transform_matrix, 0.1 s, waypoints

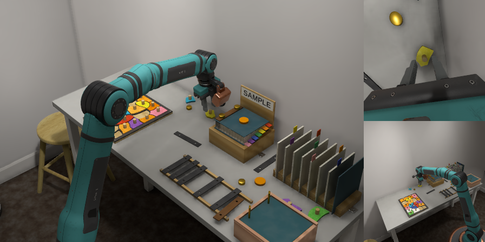R 876 130 48, 12 -1 -99, 99 -9 12, 36. Base. Camera -379 -1063 1212, 55 60 -58, 72 -70 -4
matrix: 0.087 0.989 0.121 0.876 0.996 -0.087 -0.008 0.130 0.003 0.121 -0.993 0.048; gripper: 0.036
base: 0.000 0.000 0.000

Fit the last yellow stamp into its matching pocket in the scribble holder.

matrix: 0.073 0.990 0.116 0.875 0.997 -0.073 -0.009 0.131 -0.001 0.117 -0.993 0.034
